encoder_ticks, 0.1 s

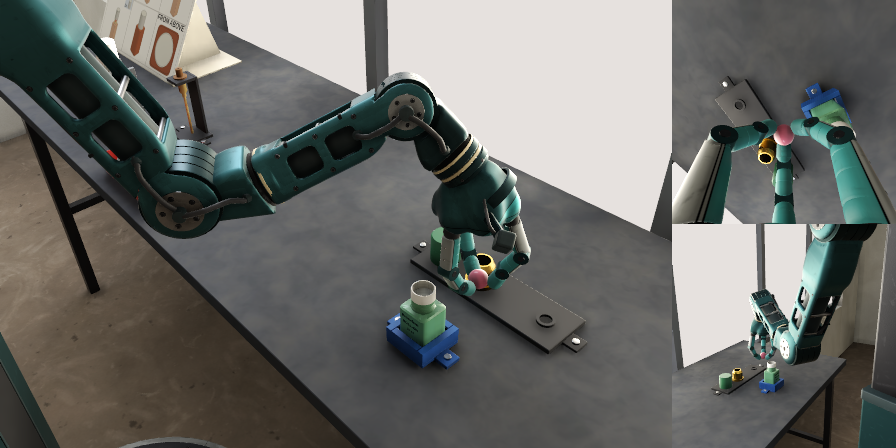R joints 14 20 94 -18 -73 -156, 543 -154 104, 8 -5 -100, -77 63 -10, 20, tips 0 -19 152, 16 9 152, -16 9 152. Torso joints 684. Base. Camera 206 -698 667, 23 77 -60, 94 -33 -6
2206,2276,3122,1839,1221,277,20,0,-19,152,16,9,152,-16,9,152,684,0,0,2048

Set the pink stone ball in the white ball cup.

2216,2250,3240,1854,1086,256,6,0,-12,149,6,3,147,-5,3,147,684,0,0,2048
